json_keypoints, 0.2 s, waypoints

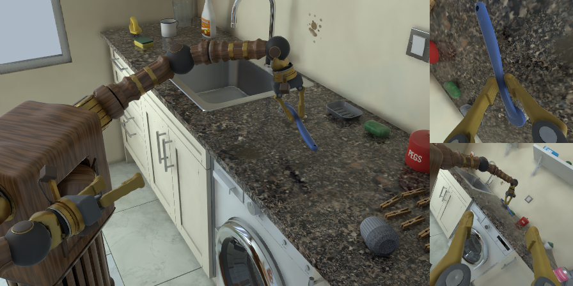R 334 -110 1129, 24 97 -6, 90 -19 39, 100. L 602 478 1024, 34 -6 -94, -87 -41 -29, 14. Camera 733 -696 1640, -27 81 -53, 95 31 -1
{"right": {"points": [305.5, -226.3, 1136.7, 280.0, -98.3, 1105.8, 387.9, -121.6, 1152.7]}, "left": {"points": [561.0, 484.4, 1136.4, 587.1, 470.8, 1018.8, 616.6, 484.6, 1028.7]}}

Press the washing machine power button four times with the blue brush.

{"right": {"points": [305.0, -226.3, 1136.9, 279.6, -98.3, 1105.8, 387.5, -121.7, 1152.8]}, "left": {"points": [554.1, 469.0, 1136.6, 587.1, 458.9, 1021.2, 604.1, 468.0, 1027.0]}}
